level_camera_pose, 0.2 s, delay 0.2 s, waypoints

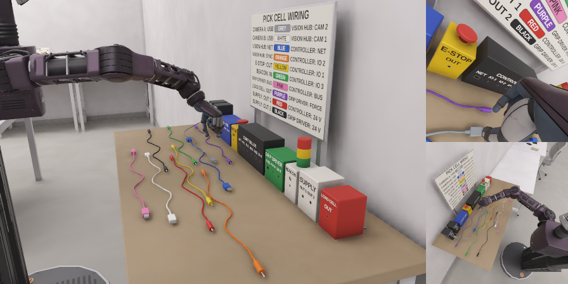R -8 326 1127, -2 100 -9, 96 0 -26, 15, tips 13 20 104, 13 58 106, 5 37 63, -8 34 55, -18 33 50. Base. Camera 417, -1 30 95, 100 2 0
R498581532498600491596500474015t500500500i500500500m500500500r500500500l500500500 B500500500

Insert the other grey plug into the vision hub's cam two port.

R497586533504590458600500509015t500501500l500500499
